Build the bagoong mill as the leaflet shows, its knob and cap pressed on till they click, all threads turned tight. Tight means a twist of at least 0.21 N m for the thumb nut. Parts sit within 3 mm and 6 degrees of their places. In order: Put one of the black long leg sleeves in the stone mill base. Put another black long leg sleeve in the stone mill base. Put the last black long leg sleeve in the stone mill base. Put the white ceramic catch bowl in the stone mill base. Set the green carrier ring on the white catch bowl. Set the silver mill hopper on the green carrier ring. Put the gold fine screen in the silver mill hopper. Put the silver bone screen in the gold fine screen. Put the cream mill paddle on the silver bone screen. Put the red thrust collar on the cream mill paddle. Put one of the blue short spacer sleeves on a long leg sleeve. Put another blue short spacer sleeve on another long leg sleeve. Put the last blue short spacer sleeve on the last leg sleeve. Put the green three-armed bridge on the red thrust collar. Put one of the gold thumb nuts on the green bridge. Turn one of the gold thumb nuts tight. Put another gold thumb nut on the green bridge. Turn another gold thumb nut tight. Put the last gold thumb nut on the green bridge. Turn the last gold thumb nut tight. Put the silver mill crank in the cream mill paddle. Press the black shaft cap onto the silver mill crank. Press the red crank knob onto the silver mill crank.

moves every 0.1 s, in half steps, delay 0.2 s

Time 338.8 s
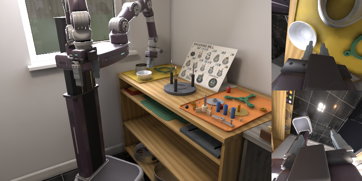C522 R449574463500600501452500412094e436463504 L521624687484598485570522568028e514505673

L500498498
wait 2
L495516495
L492532491
L492540491
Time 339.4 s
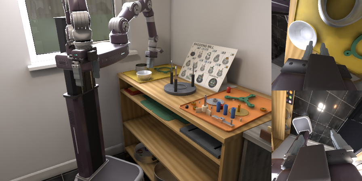C522 R449574462500600501452500412094e436463504 L520626686484597484570522568028e515506673

L492540491
L492530493
L495518495
hold
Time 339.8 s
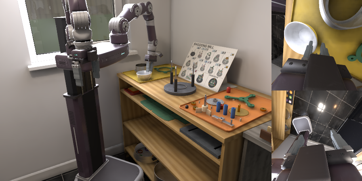C522 R449574463500600501452500412094e436463504 L519634684484597484570523568028e516513675

hold
hold
L498498498500498500472
hold
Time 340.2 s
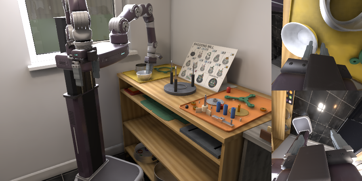C522 R449574462500600501452500412094e436463504 L519635684484598485570522568028e516513675

hold
hold
hold
hold
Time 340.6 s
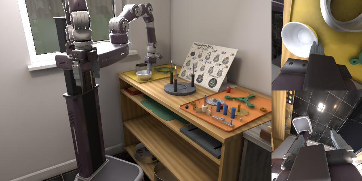C522 R449574462500600501452500412094e436463504 L519635684484598485569522569006e516513675

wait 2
L500476498
L500450498
L500424498
L500404498
L501394496
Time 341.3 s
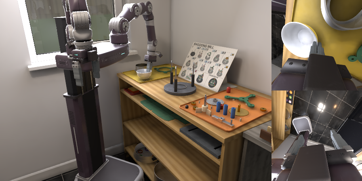C522 R449574463500600501452500412094e436463504 L519626684485598485569522569006e514505673

L508392490
L518398478
L529404465498498500500
L545416452
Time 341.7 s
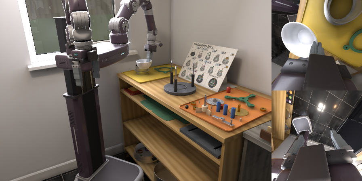C522 R449574463500600501452500412094e436463504 L520606683485598485569521569006e510487663

L557430441
L563448431500498500500
L568462426
L572472423
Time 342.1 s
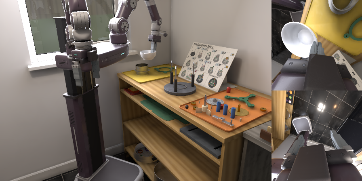C522 R449574462500600501452500412094e436463504 L532588669485598485568521570006e511476650

L571478422498498498500
L571480422
L571480422
L573480421498498500500
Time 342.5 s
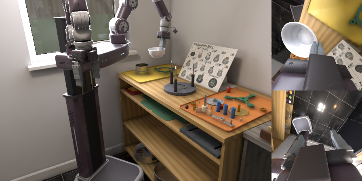C522 R449574462500600501452500412094e436463504 L548583653485598485567521571006e517475639

L573482421
L571492422
L569504422500498498500
L564528427
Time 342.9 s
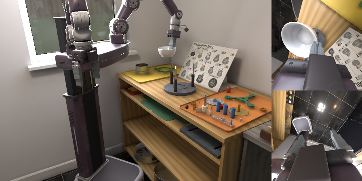C522 R449574462500600501452500412094e436463504 L564580636485598485567521571006e525477630

L556554437
L541578454498498498500
L525592472
L510600488
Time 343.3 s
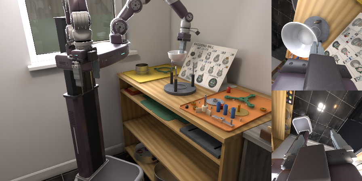C522 R449574462500600501452500412094e436463504 L577592622485598485566521572006e535488623

L501600496
L498586498500498500500
L498570500
L498548500
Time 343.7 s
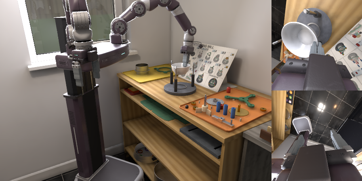C522 R449574462500600501452500412094e435463504 L578611620485598484565521573006e543503623

L496528501
hold
L498500500
hold
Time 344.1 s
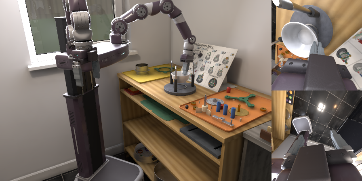C522 R449574462500600501452500412094e435463504 L578621620486598485565521573006e546509624

hold
hold
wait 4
L496514501
L496530501
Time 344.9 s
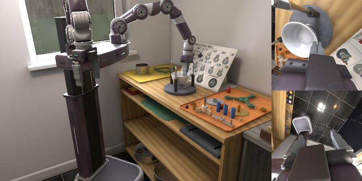C522 R449574462500600501452500412094e436463504 L578621621486598485565521573006e546509624

L496534501
L498530502
L498524502
L498514500
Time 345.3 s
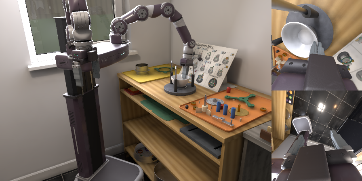C522 R449574462500600501452500412094e436463504 L578628621485598485565521573006e547515624

L496504499
L496500499
hold
hold
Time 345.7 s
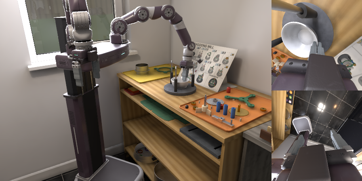C522 R449574462500600501452500412094e436463504 L578631621485598485565521573006e548517624

L498498500500500500511
hold
hold
hold
hold
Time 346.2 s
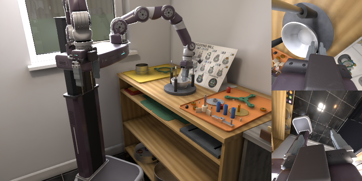C522 R449574462500600501452500412094e436463504 L578631621485598485565521573017e548517624

hold
L498474500
L495452505
L484448532500504498500
L475458565501506496519
L465482587503508495500
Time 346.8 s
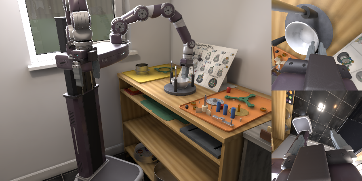C522 R449574462500600501452500412094e436463504 L577624622486598485565521573017e545510626

L460502600503510497500
L459512605503510495500
L459514605505512495500
L458512603505512495500
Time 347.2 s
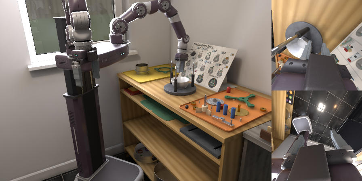C522 R449574462500600501452501412094e436463504 L570621642489598487571518569036e541507639

Re500502500 L457512605505510495500e477506566
L457512605505510495500
L457512605507512494500
L459512605507512496500
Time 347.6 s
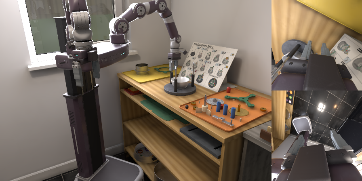C522 R449574462500600501452501412094e436463504 L560625668492599490577512562036e535508654

L458512603505510497500
L458512603505510495500
L459512605507512494500
L459512605507512496500
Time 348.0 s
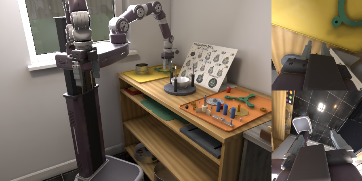C522 R449574462500600501452500412094e436463504 L552628691495600494583507556036e527513667

L460512600505510497500
L465510587505508497500
L470508572505508497500
L480504549
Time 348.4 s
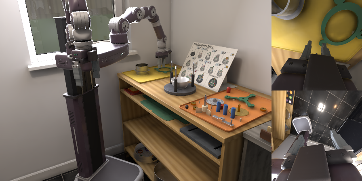C522 R449574463500600501452500412094e436463504 L543630712498600497587503550036e518521677

L488502529504502499500
L495500513
hold
hold
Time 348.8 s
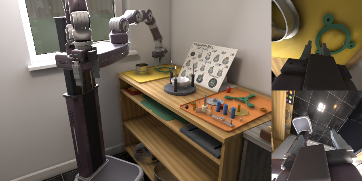C522 R449574463500600501452500412094e436463504 L540631720499600499588501548036e515524680

hold
hold
L500514498
L500532498
L500540498500500498500
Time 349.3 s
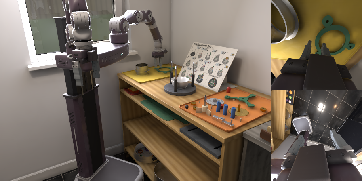C522 R449574463500600501452500412094e436463504 L541632720499600499588501548036e515526680

L500540500
L500532498
L500518498502500500500
L500506498
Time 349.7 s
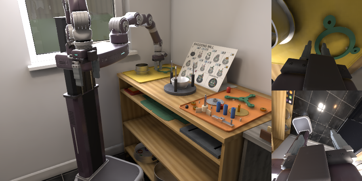C522 R449574463500600501452500412094e436463504 L541641720499600499588501547036e516534681

hold
hold
L498498498500500500464
hold
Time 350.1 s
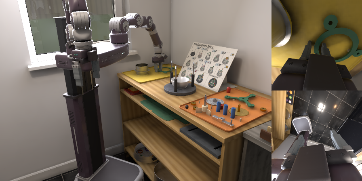C522 R449574462500600501452500412094e436463504 L541643720499600500588501547036e516535680

hold
hold
hold
hold
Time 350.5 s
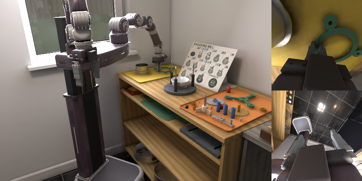C522 R449574463500600501452500412094e436463504 L541643720499600499588501547017e516535680

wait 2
L500476500
L500450498
L502426489500502498500
L503410477
L505414454500504500500
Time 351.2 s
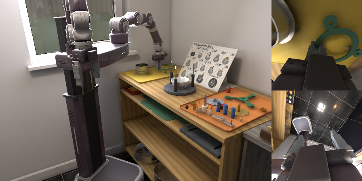C522 R449574463500600501452500412094e436463504 L541634719500600500588500547017e516525680

L508426431500508500500
L512440414498510500500
L515448407498508502500
L514452403498508500500
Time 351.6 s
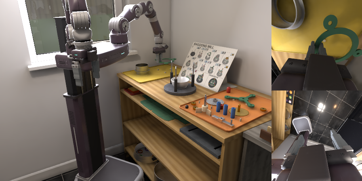C522 R449574462500600501452500412094e436463504 L543616703500600500591500541017e517505672

L512454403498510500500
L512454403498510500500
L512454403498510500500
L512454401498510500500
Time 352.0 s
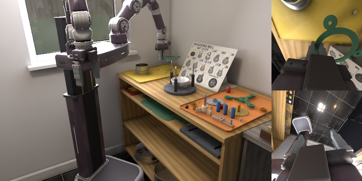C522 R449574463500600501452500412094e436463504 L546608685499600500593500536017e520492659

L512454403498510500500
L513452405498510498500
L512452403498510498500
L512454403498510500500
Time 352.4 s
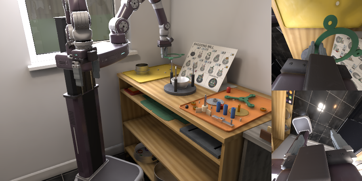C522 R449574462500600501452500412094e436463504 L549597661500600500596500527017e520481645

L514454403498510500500
L514454403498510500500
L512454403498510500500
L512454403498510498500
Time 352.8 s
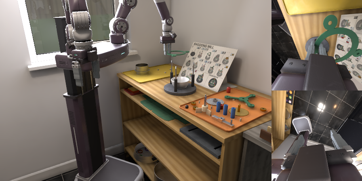C522 R449574462500600501452500412094e436463504 L552588643499600500598501521017e517473630

L512454403498510498500
L512460403498510500500
L514472403498510500500
L513510416498510498500
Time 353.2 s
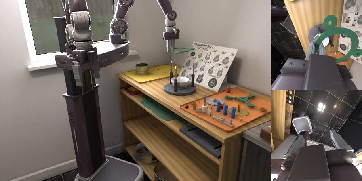C522 R449574462500600501452500412094e436463504 L555578619499600501599501512017e513467617

L510548432498510498500
L506564460498508500500
L501562487498506498500
L498546498
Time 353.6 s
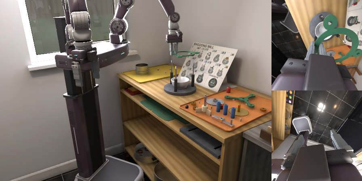C522 R449574462500600501452500412094e436463504 L557587607498600500600502506017e519472610

L496526501
L498512500
hold
hold
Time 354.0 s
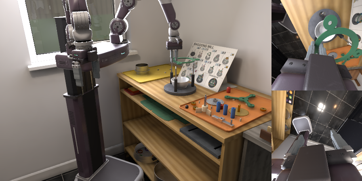C522 R449574462500600501452500412094e435463504 L557594607499600499600501505017e523476609

hold
hold
hold
L497496503
L497496505
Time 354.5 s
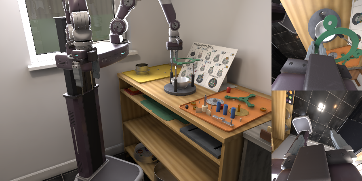C522 R449574462500600501452500412094e436463504 L557594606499600499600501505017e524476609

hold
hold
L498498500
hold
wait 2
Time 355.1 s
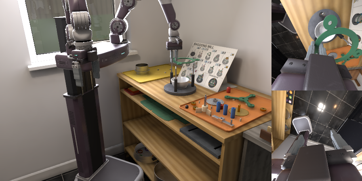C522 R449574462500600501452500412094e436463504 L557594607499600499600501505017e523476610

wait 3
L486506511
L476512519
L477514519500502500500
L483512514
L489512506
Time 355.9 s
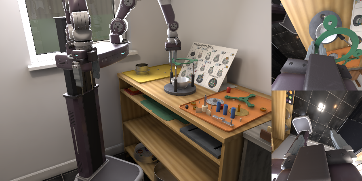C522 R449574462500600501452501412094e436463504 L554596609499600499600501504017e524477611

L497510503
L498506500
hold
hold
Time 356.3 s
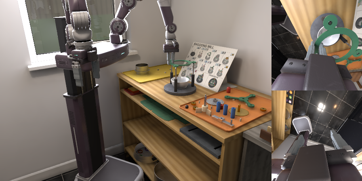C522 R449574462500600501452500412094e436463504 L552599611499600499600501504017e525478612

hold
L498506500
L498516500
L498516502
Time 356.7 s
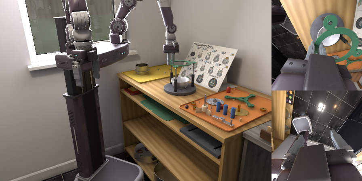C522 R449574462500600501452500412094e436463504 L552600610499600499600501504017e526479612

L500512502
L498506500
hold
hold
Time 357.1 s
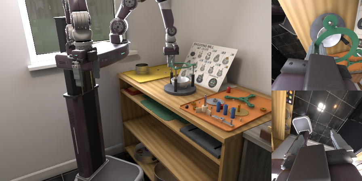C522 R449574462500600501452500412094e436463504 L552603611499600499600501504017e528481612

hold
L498516500
L498536500502500498500
L498548502
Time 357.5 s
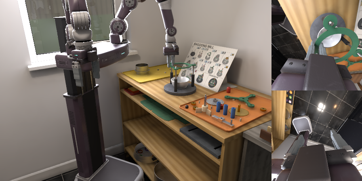C522 R449574462500600501452501412094e436463504 L552605610499600499600501504017e529483611

L498552500
L498542500500500500500
L498530502
L497522503
